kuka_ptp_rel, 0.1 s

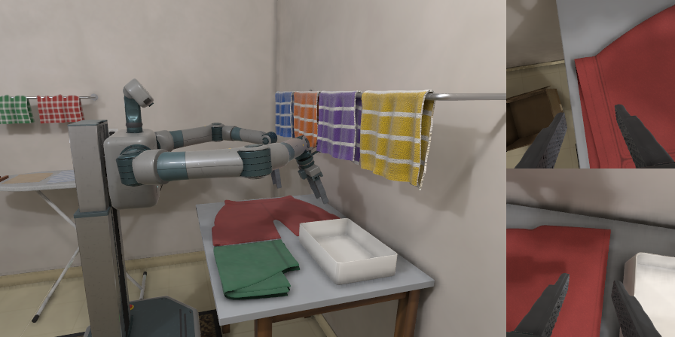R joints 97 31 -95 81 76 -73 52, 810 -198 948, 43 0 -90, 1 -100 0, 59. L joints 95 33 -97 81 87 -79 49, 748 223 893, 19 0 -98, 0 -100 0, 67. Torso joints 617. Base. Camera 222 -1350 1392, 23 94 -24, 97 -24 0

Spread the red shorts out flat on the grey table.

R: PTP_REL {A1 -1.45, A2 -1.32, A3 0.03, A4 -3.61, A5 -0.77, A6 2.09, A7 -1.63}
R: GRIP(56.0)
L: PTP_REL {A1 -0.39, A2 -1.18, A3 -0.59, A4 -2.23, A5 -0.20, A6 1.27, A7 -0.77}
L: GRIP(63.0)
